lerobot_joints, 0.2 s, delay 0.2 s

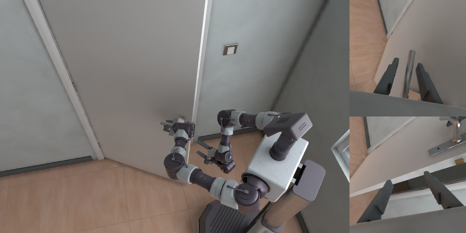R joints 56 8 -142 94 -27 -113 -84, 458 -127 867, 96 -16 -25, 20 -25 95, 79. L joints 74 5 -94 79 -46 -55 -15, 667 -71 1015, 74 -13 -66, 22 -88 42, 43. Torso joints 865. Camera 123 698 2555, 29 -46 -84, -84 -55 1
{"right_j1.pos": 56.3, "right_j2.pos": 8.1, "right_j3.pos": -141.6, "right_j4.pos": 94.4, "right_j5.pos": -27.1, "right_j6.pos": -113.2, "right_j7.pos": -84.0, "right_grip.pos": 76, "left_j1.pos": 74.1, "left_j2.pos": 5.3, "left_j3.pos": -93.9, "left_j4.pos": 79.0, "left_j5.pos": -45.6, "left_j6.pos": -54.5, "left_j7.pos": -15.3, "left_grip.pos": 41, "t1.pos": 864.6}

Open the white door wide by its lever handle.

{"right_j1.pos": 56.2, "right_j2.pos": 8.1, "right_j3.pos": -141.3, "right_j4.pos": 94.4, "right_j5.pos": -27.1, "right_j6.pos": -113.2, "right_j7.pos": -84.2, "right_grip.pos": 78, "left_j1.pos": 74.2, "left_j2.pos": 4.8, "left_j3.pos": -95.4, "left_j4.pos": 76.7, "left_j5.pos": -42.4, "left_j6.pos": -52.8, "left_j7.pos": -17.2, "left_grip.pos": 33, "t1.pos": 864.5}
